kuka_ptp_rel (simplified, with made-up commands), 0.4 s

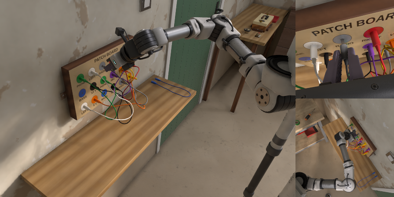R joints 52 103 -81 114 -120 82 -101, 831 13 1125, 71 -16 -69, -23 -97 0, 13. Torso joints 689. Base. Camera 417 737 1608, 26 -75 -61, -93 -36 5

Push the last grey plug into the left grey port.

PTP_REL {A1 -0.77, A2 -0.52, A3 -0.15, A4 -2.28, A5 -0.28, A6 -0.60, A7 -1.54}
GRIP(0.0)
SET_torso({t1 -1.4})
